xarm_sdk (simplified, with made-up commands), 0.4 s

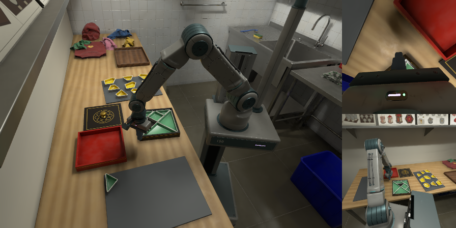R 177 -472 68, -1 0 -100, -38 -92 0, 0. Base. Camera 839 -302 802, -77 -2 -64, -8 99 6
arm.set_servo_cartesian([176.7, -472.3, 68.2, 179.8, 0.3, -22.4])
arm.set_gripper_position(0)
base.move(0.0, 0.0, 0.0)

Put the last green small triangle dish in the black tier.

arm.set_servo_cartesian([290.9, -510.7, 68.0, 179.9, 0.0, -0.7])
